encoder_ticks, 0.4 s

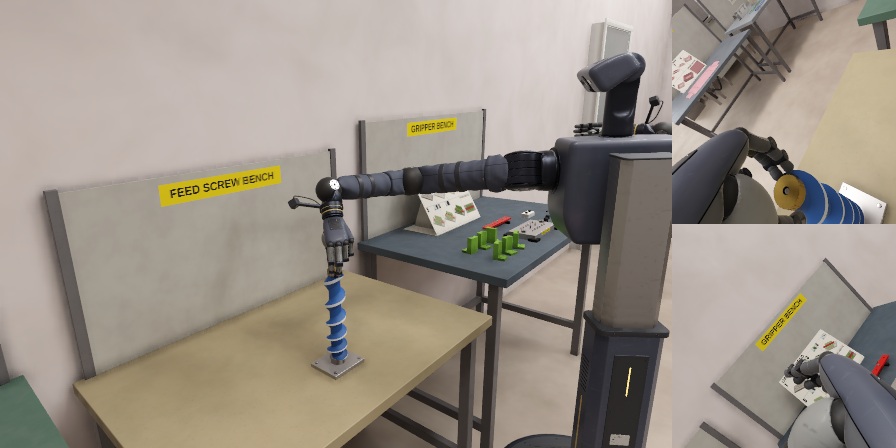R joints 39 25 -3 136 -113 70 -88, 438 -66 594, -1 100 -6, 100 1 5, 96, tips 15 -12 123, 21 106 124, 4 106 125, -13 107 122, -28 104 102. L joints 71 63 100 71 -113 -78 67, -113 743 292, 0 1 -100, 94 33 0, 40, tips 15 -19 124, 24 -75 126, 6 -74 125, -10 -40 66, -22 -39 59. Torso joints 776. Camera -1236 565 731, 95 14 -27, 13 -99 -4
2494,2330,2010,3598,757,2848,1043,96,15,-12,123,21,106,124,4,106,125,-13,107,122,-28,104,102,2860,2764,3186,2861,758,1163,2811,40,15,-19,124,24,-75,126,6,-74,125,-10,-40,66,-22,-39,59,776

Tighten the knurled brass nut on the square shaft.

2493,2330,2011,3598,758,2847,1043,96,15,-12,123,21,106,124,4,106,125,-13,107,122,-28,104,102,2832,2977,3307,2502,678,844,3379,40,16,-19,124,24,-75,126,6,-74,125,-10,-40,66,-22,-40,59,776
